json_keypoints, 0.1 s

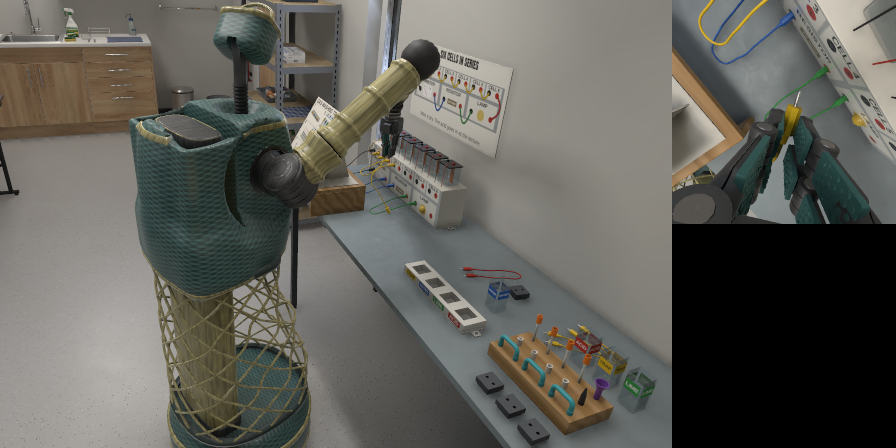R 755 10 254, 2 2 -100, 29 -96 -1, 12. Base. Camera -772 -1303 957, 61 64 -46, 74 -67 5
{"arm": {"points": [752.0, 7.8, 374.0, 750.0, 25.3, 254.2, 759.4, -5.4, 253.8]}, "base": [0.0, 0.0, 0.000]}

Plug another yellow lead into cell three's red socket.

{"arm": {"points": [770.0, 33.1, 357.0, 772.7, 44.5, 237.2, 774.5, 24.6, 237.0]}}
